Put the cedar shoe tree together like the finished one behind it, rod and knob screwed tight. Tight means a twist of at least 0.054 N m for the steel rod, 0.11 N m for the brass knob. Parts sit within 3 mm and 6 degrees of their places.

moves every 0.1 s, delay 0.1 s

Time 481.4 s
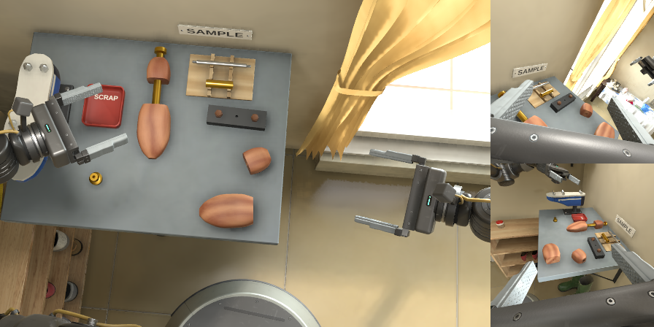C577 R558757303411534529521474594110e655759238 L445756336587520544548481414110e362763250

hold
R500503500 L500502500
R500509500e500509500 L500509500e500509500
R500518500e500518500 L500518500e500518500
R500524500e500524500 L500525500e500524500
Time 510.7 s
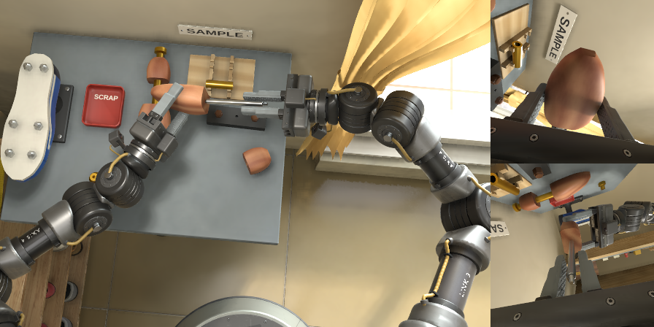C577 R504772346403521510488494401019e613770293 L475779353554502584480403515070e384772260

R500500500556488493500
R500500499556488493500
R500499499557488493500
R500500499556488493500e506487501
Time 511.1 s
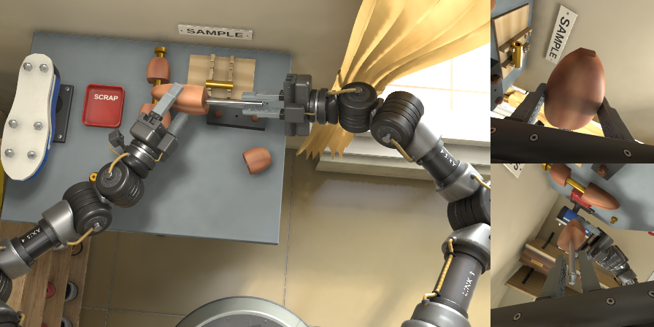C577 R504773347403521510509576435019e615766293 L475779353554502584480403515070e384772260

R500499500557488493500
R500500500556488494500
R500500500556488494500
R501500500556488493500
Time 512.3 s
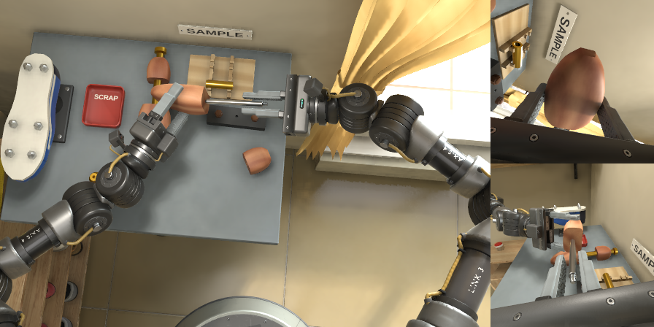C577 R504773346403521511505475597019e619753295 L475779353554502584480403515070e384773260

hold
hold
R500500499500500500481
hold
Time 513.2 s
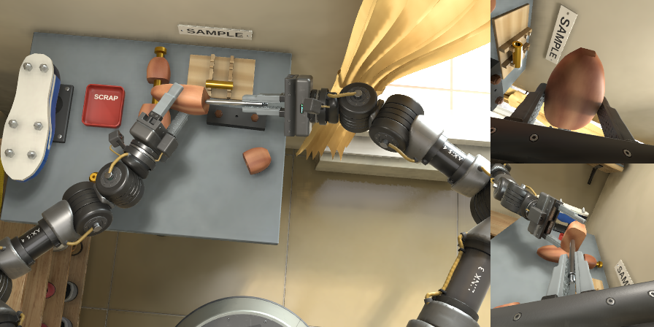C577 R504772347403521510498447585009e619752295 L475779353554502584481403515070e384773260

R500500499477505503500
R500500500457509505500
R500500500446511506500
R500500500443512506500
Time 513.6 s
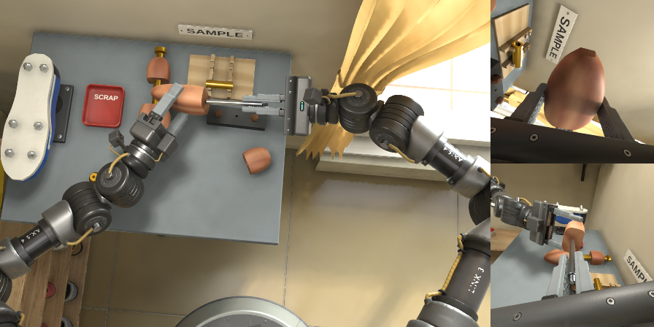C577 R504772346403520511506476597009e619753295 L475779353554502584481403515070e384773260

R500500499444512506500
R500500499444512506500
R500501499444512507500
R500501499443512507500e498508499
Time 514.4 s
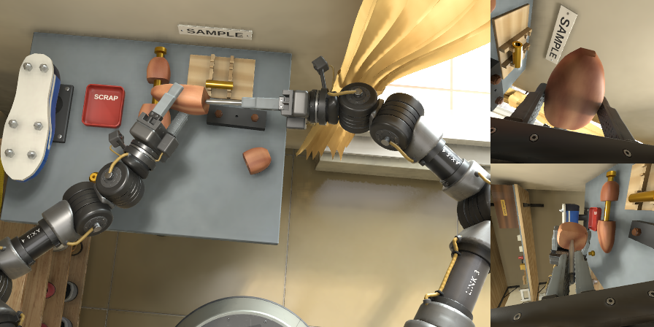C577 R504772347403521511522597513009e617762293 L475779353554502584480403515070e384772260

R500500499443512507500
R500500499444511507500
R500500499444511506500
R500499499443511506500e496506500
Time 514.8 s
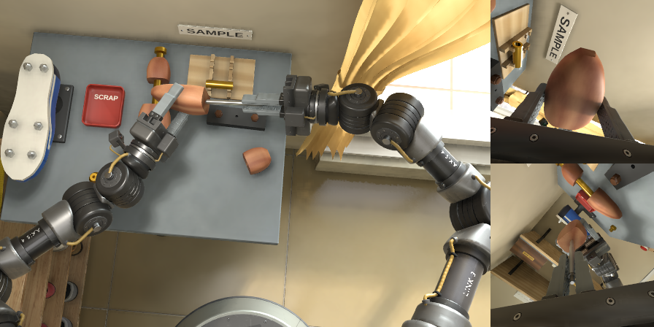C577 R504773347403520511508575435009e615767293 L475779353554502584481403515070e384772260

R500500499443511507500
R500500499444511507500
R500500499444512507500
R500499500444512506500
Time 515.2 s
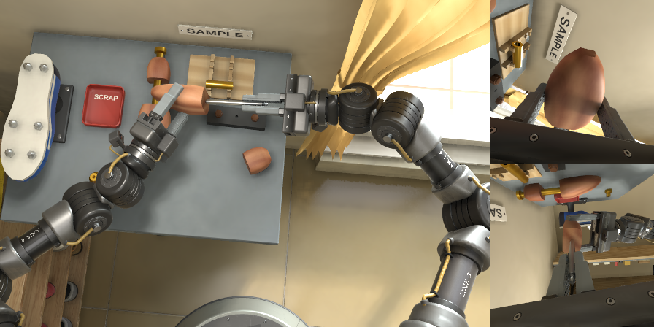C577 R504773347403521511490504401009e613771293 L475779353554502584481403515070e384772260

R500500500444511507500
R500500500444511507500
R500500499443512507500e494508500
R500499499447511506500
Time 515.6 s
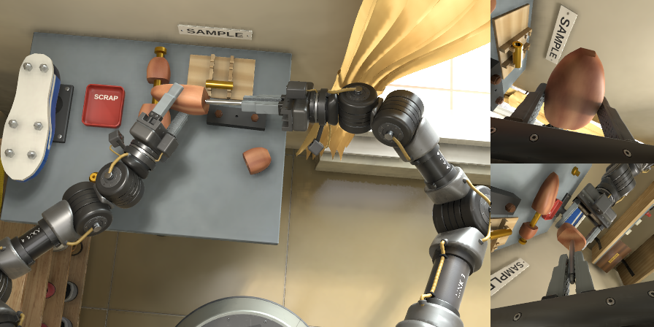C577 R504773347403520511478430432009e610776292 L475779353554502584481403515070e384772260

R500500499466507504500
L500499500500500500500
R500500499498500500500
hold
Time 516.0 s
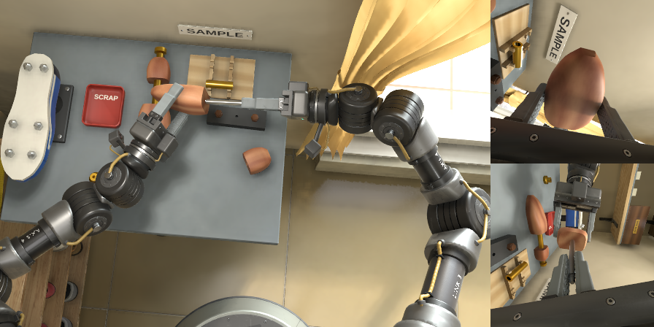C577 R504773347403520511478405477009e608778292 L475779353554502584481403515070e384772260

hold
R500500499500499499510
hold
R500499500500500500500
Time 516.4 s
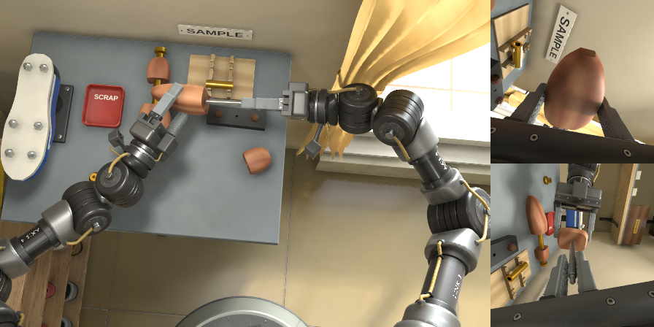C577 R504773346403521511477405477019e608778292 L475779353554502584481403515070e384772260

R500499500
R500500500504499500500
R500500500522495497500
R500499500543491495500
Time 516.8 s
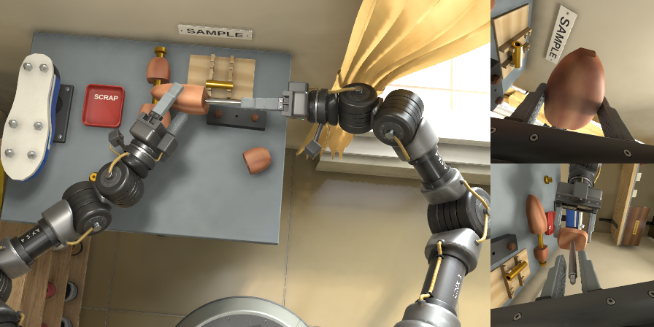C577 R504773347403520511477407472019e609778292 L475779353554502584481403515070e384772260

R500499499555488493500
R501500499557488493500
R501499500556488493500
R500500500556488493500
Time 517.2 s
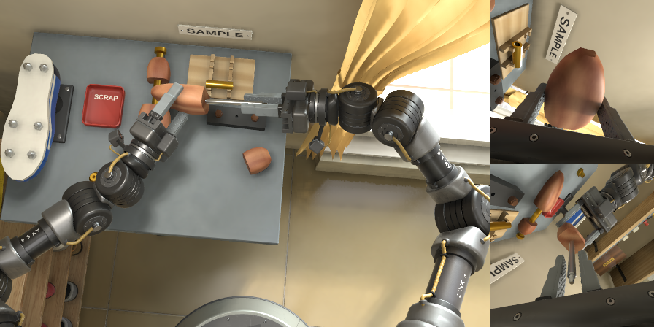C577 R504773346403521511481455413019e611774293 L475779353554502584481403515070e384772260

R500499500556488494500e508487501
R500500499556488494500
R500499500557488493500
R500500499557488493500
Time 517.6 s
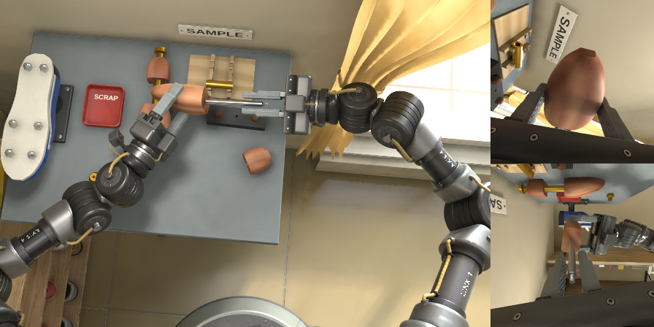C577 R504773346403521510497534406019e614769293 L475779353554502584481403515070e384772260

R500499500557488493500
R500500500557488493500
R500499500557488493500
R500500499556488493500
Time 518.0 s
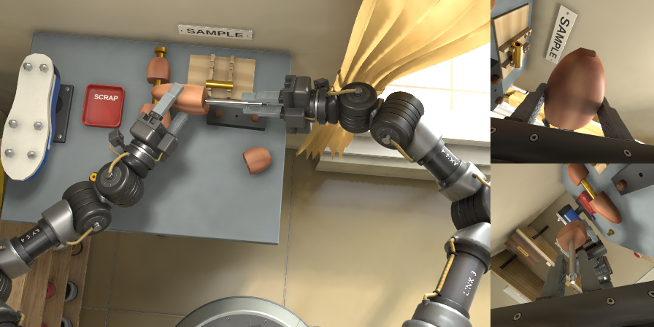C577 R504772347403521511513587452019e616765293 L475779353554502584481403515070e384772260

R500500499557488494500
R500500500557487494500e504489500
R501500500556488493500
R501500500556488493500
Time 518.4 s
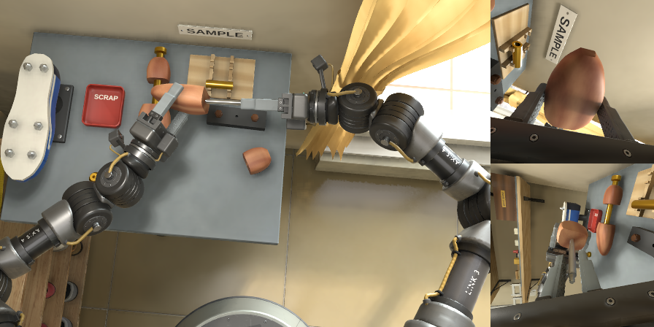C577 R504772347403521510523588543019e617761294 L475779353554502584481403515070e384772260

R500500499556488493500
R499499500556488494500
R500500500556488494500
R500500500556488493500
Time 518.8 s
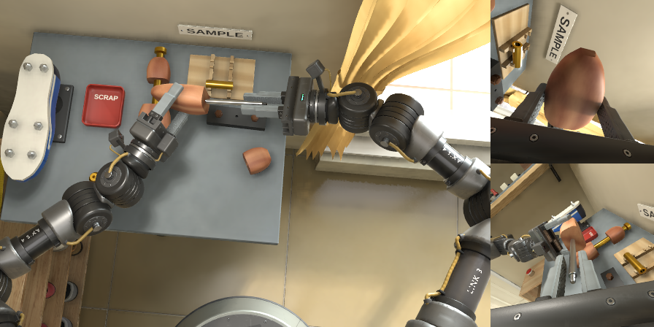C577 R504773346403521510516527595019e618757294 L475779353554502584481403515070e384772260

R500500500557488493500e502488501
R500499500553489494500
R500499499533493496500
R500500499514497498500
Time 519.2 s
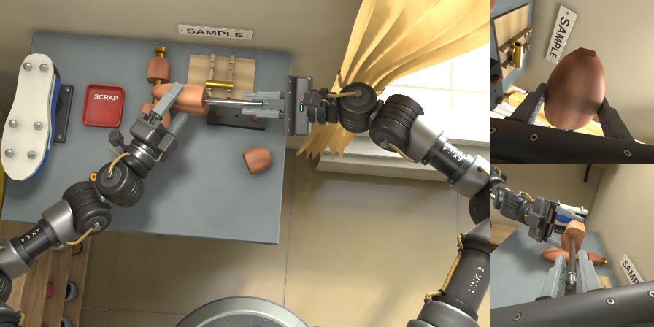C577 R504773347403521511499452588019e619753295 L475779353554502584481403515070e384772260

hold
R500500500500500500481
hold
hold
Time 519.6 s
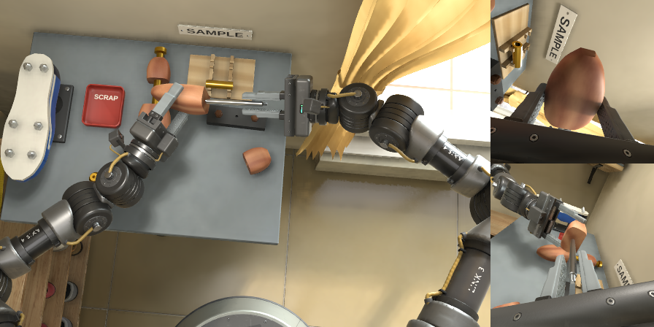C577 R504773347403521511498447585019e619752295 L475779353554502584481403515070e384772260

hold
hold
hold
R500500499496500501500
R500500499477504503500
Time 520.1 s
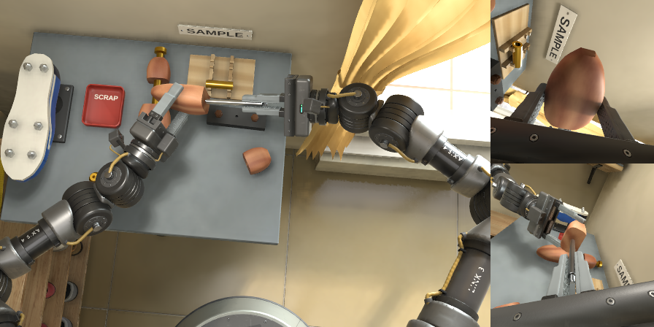C577 R504773347403521511498448585009e619752295 L475779353554502584481403515070e384772260

R500500499457509505500
R500500499446511506500
R500500499444512507500
R500500500443512507500e499507499
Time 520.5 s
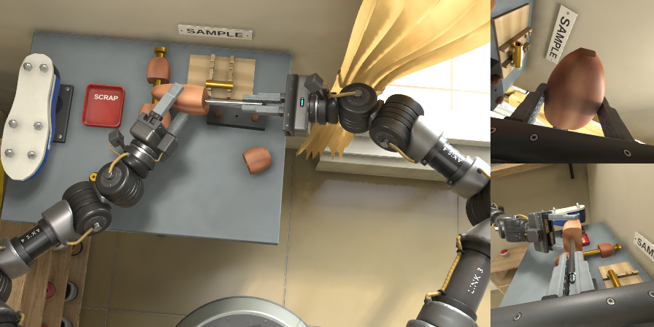C577 R504773347403521511512506599009e619755294 L475779353554502584481403515070e384772260

R500500500443512507500
R500499500444511506500
R500500499444511506500
R500500499444512506500
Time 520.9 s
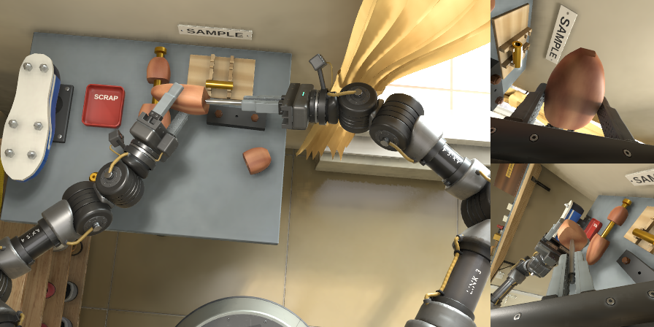C577 R504772347403521511523577560009e618759294 L475779353554502584481403515070e384772260

R500500499444512506500
R500500499443512507500
R500500499443512507500
R500500500444511506500
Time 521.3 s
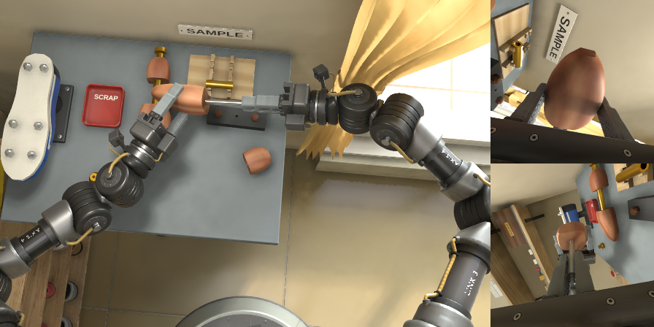C577 R504773346403520511518597481009e617764293 L475779353554502584481403515070e384772260

R500500500443511506500e496506500
R500500499444512506500
R500500499444512506500
R500500499443512506500
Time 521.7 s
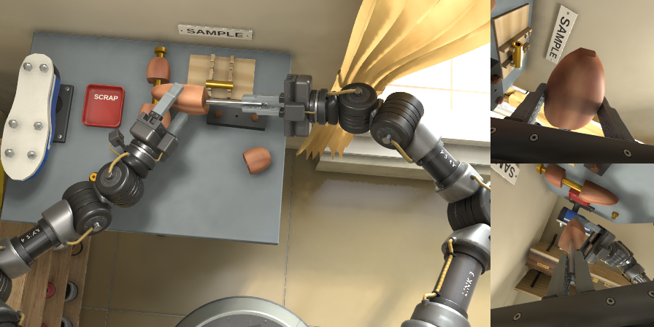C577 R504772347403521511501552415009e615767293 L475779353554502584481403515070e384772260

R500500500444511506500
R500500500444511506500
R501500499443512506500
R501500499443512506500e495508499
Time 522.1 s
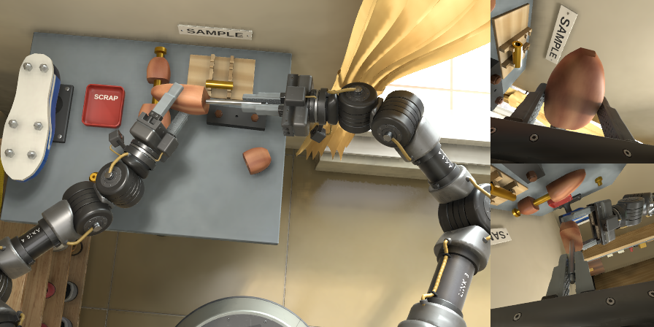C577 R504772347403521511484474405009e612772293 L475779353554502584481403515070e384772260

R500500499443512507500
R500500499444511507500
R500500499447510506500
R500500499466506504500
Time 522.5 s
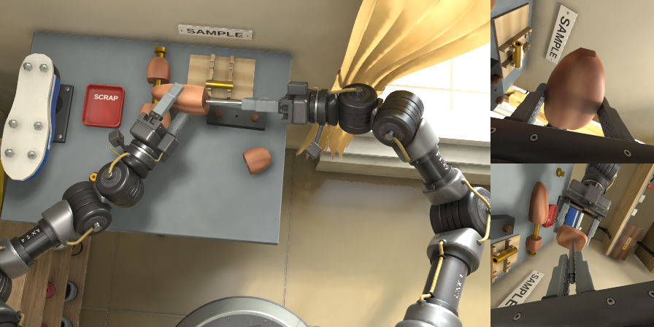C577 R504773347403520511477412458009e609777292 L475779353554502584481403515070e384772260

hold
R501499499498500500500
R501499499
hold
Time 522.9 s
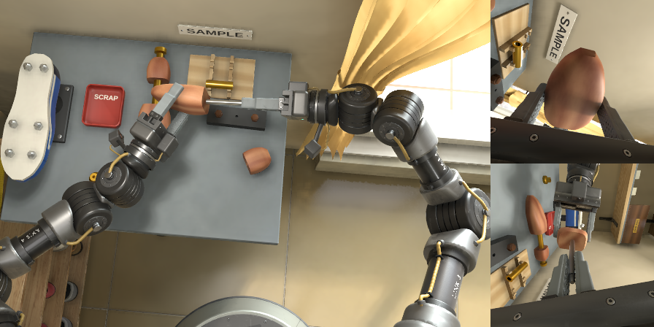C577 R504773347403520511478405477009e608778292 L475779353554502584481403515070e384772260

R500500500500499499510
hold
hold
L500500499
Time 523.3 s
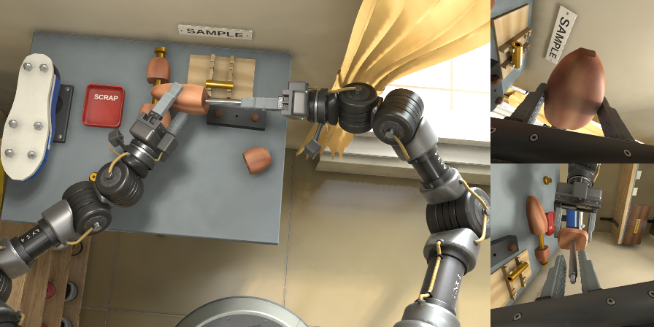C577 R504773347403521511477405478019e608778292 L475779353554502584481403515070e384772260

R500499499504499500500
R500499499523495498500
R500500499543491495500
R500500500554489493500e510487501
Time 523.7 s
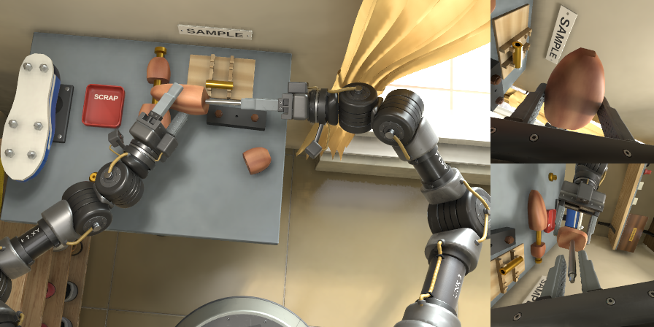C577 R504773346403521510477413457019e609777292 L475779353554502584481403515070e384772260

R500500500556488493500
R501499500557488493500
R500500499556488493500
R500500499556488493500
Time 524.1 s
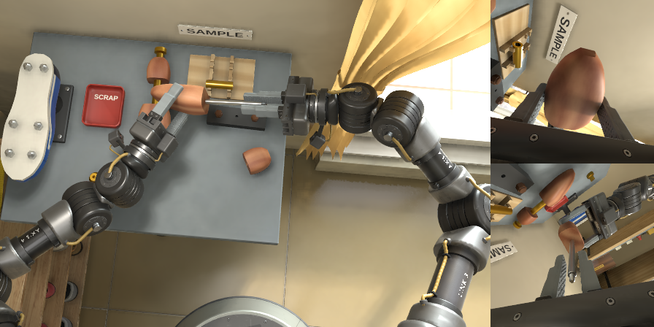C577 R504773347403521511482465408019e612772293 L475779353554502584481403515070e384772260

R500500500557487493500
R500499500556488494500
R500499500556488494500
R500500499556488493500
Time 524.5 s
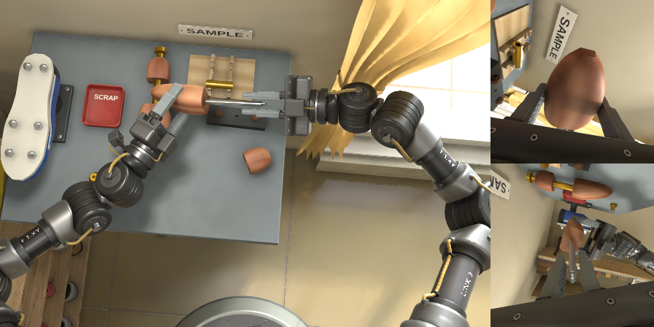C577 R504773346403521510502552415019e614769293 L475779353554502584481403515070e384772260

R500500499557488493500e506486501
R500500500556488493500
R501499500556488494500
R500500500556488494500
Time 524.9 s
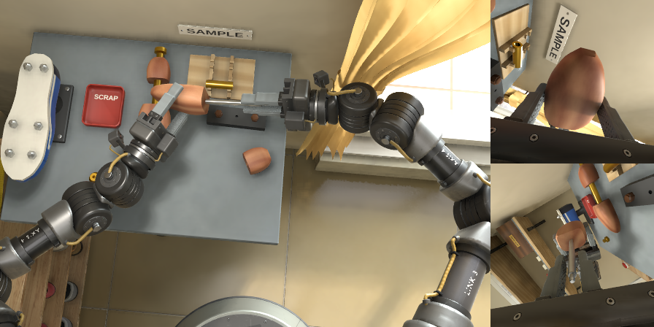C577 R504773346403521510517594471019e616763293 L475779353554502584481403515070e384772260

R500500499556488493500
R500499500556488493500
R500499500556488494500
R500500500557488494500
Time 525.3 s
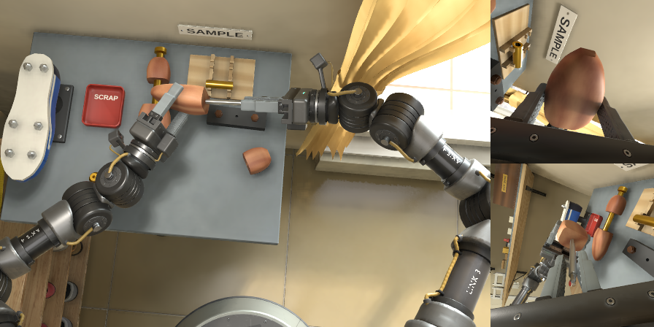C577 R504772347403521510523577560019e618760294 L475779353554502584481403515070e384772260

R500500500557488493500
R500500500556488493500
R500499499557488493500e502487502
R500500499557488494500
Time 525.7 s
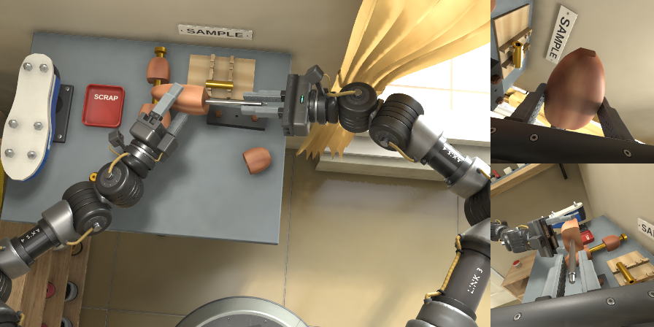C577 R504773347403521510512506599019e618756294 L475779353554502584481403515070e384772260

R501499500552489494500
R500500500533493496500
R500500499513497498500
hold
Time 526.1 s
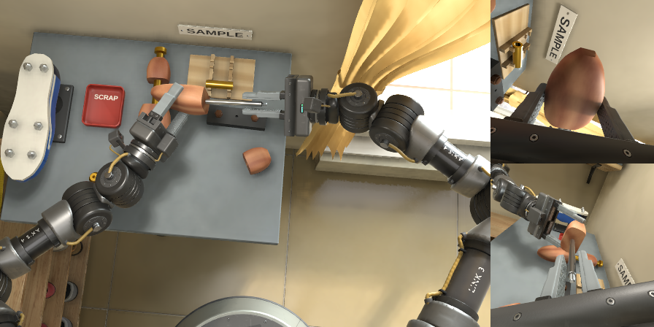C577 R504773347403521511498448585019e619752295 L475779353554502584481403515070e384772260

R500499500500500500481
hold
hold
hold
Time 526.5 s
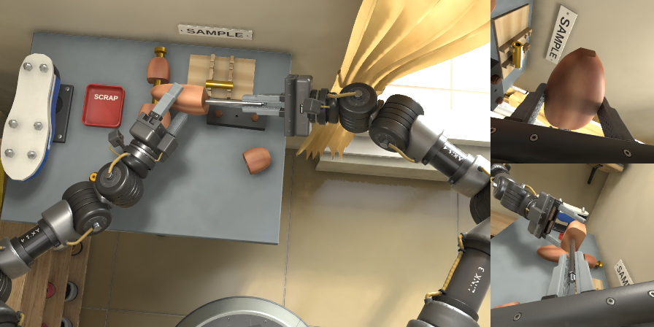C577 R504773347403521511498447585009e619752295 L475779353554502584481403515070e384772260

R500500499496501501500
R500500499477505503500
R500500499457509505500
R500500500446511506500
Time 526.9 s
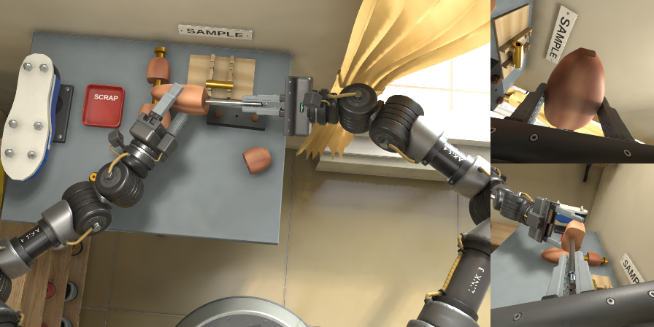C577 R504773346403521511504467594009e619753294 L475779353554502584481403515070e384772260

R500500500444512507500
R500500500444512507500
R500500499443512507500e498507500
R500500499444512506500
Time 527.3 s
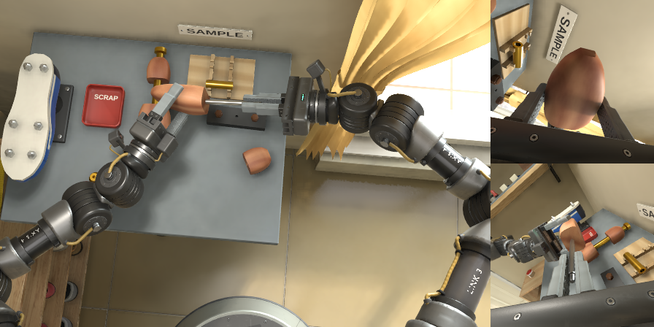C577 R504773347403521511518536591009e618757294 L475779353554502584481403515070e384772260

R500500499444512506500
R500500499443512507500
R500500500444512507500
R500500500443511506500
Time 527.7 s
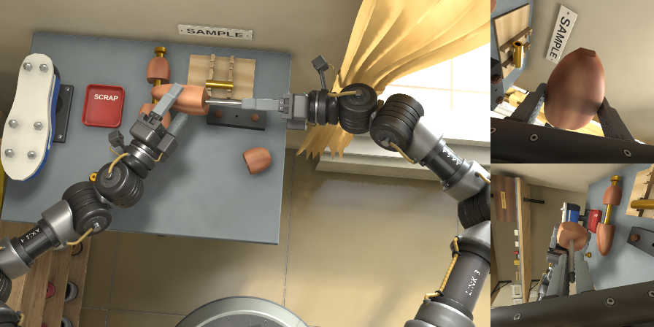C577 R504773346403520511523592532009e618761293 L475779353554502584481403515070e384772260

R500500500443511506500
R500500499443512506500
R500500499444512506500
R500499499444512506500e496507500
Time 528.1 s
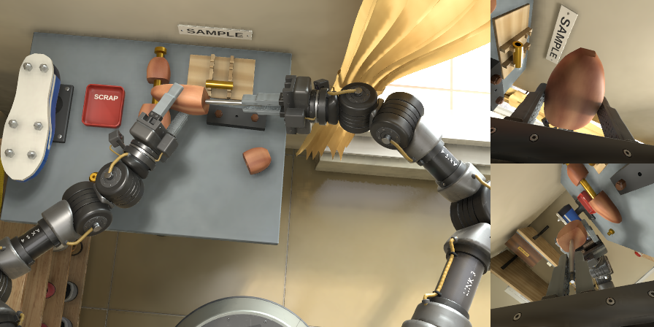C577 R504773347403521511511581443009e616766293 L475779353554502584481403515070e384772260

R500500499443512507500
R500500499444512507500
R500500500444511506500
R500499500443511506500
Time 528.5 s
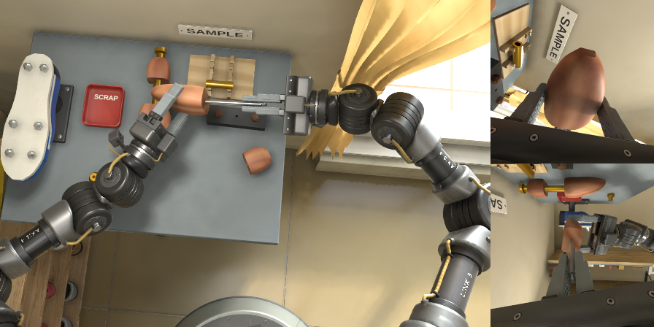C577 R504773346403520511492514401009e614770292 L475779353554502584481403515070e384772260

R500500499444512506500
R500500499444512506500e495508499
R500500499444511507500
R500500500443511507500
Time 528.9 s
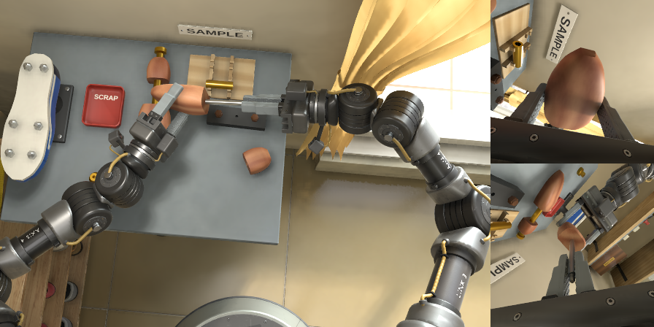C577 R504773346403521511478438424009e611774292 L475779353554503584481403515070e384772260

R500500500446511507500
R500499500465508504500
hold
hold
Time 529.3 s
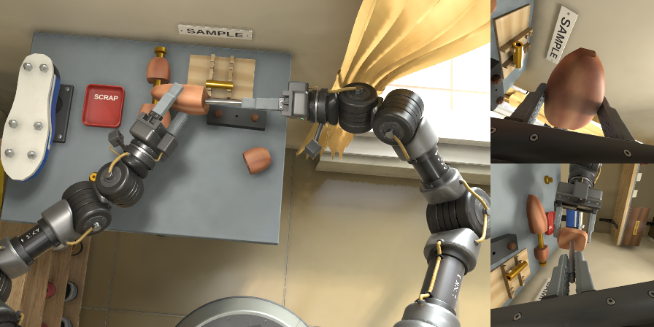C577 R504773347403521511477405477009e608778292 L475779353554503584481403515070e384772260

hold
R500500500500500500511
hold
hold
hold
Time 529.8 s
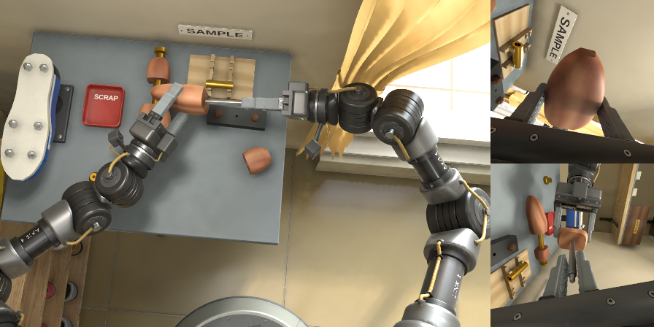C577 R504773347403521511477405477020e608778292 L475779353554502584481403515070e384772260

R501499499
R506498499
R514496498
R526494496
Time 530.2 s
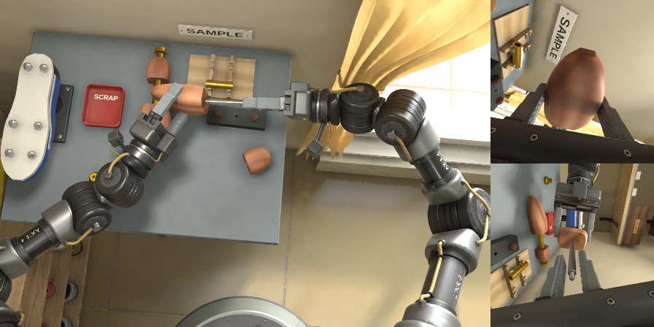C577 R505772346403521511477405477020e609778292 L475779353554502584481403515070e384772260

R534492496501499499516 L500499498
R526492497504498497500 L500501491500502500500
R508493499508496494500 L499504484500505499500
R482496502512493489500 L498507475500508499500
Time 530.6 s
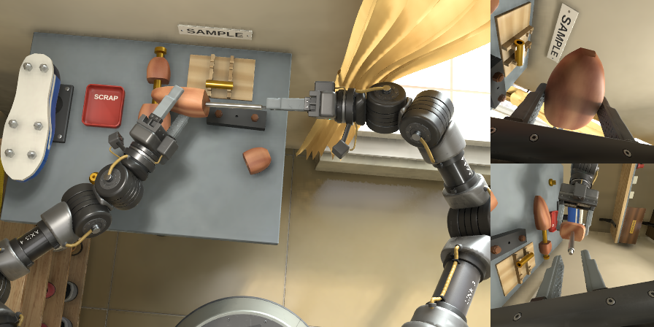C577 R516770345403522510476406475027e617774289 L475779352555503584481403515070e383772259

R461499505516492486500 L497509468500509499500
R449499506518491484500 L497511463500510500500e480499482
R447500507519491483500 L498511462500511500500
R448500508520490483500e451462530 L499510462500511500500
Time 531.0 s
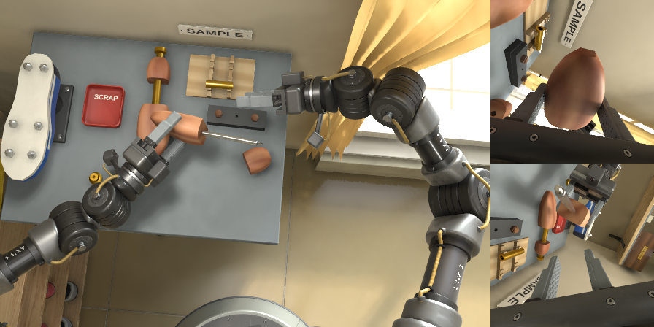C577 R500769347408540506463422449036e606765299 L474784337566502575483403518070e376773253

R452503509520490483500 L499510463500511499500
R465508512519488484500 L499508469500509499500
R480517516518486483500 L499506475500507500500
R502528521518483482500 L500504485500505500500
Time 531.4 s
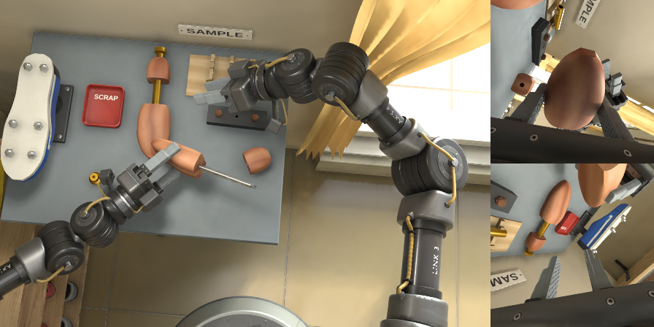C577 R483771352419559505459450424036e586750309 L474787323576502565485403520070e370773245

R519537525518481482500 L501502492
R528541527517480482500 L501501496
R530542527517480481500 L501501497500501500500
R526539524515482483500 L499501498
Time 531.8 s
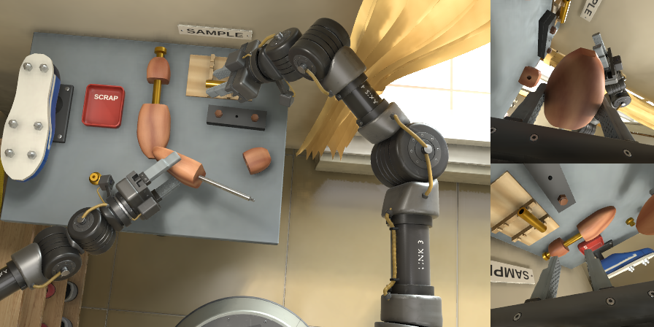C577 R490787362436577502474481405036e573739312 L474788320578502562486403520070e368773243

R519535520512485486500 L499500498
R511526514508490491500 L500499498
R505516508505494495500
R502507503
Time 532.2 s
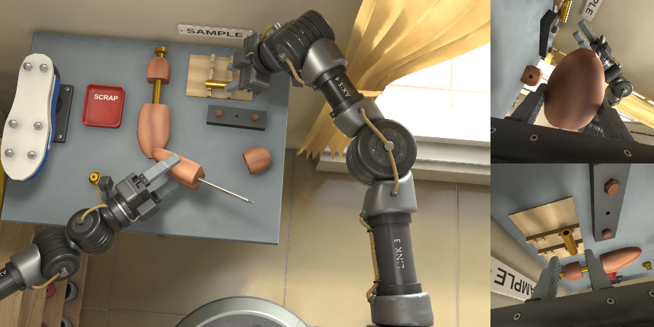C577 R497799370449586503491498400036e561735312 L474789319579502562487403521070e368773242

R500502500501500499500
hold
hold
R497505500
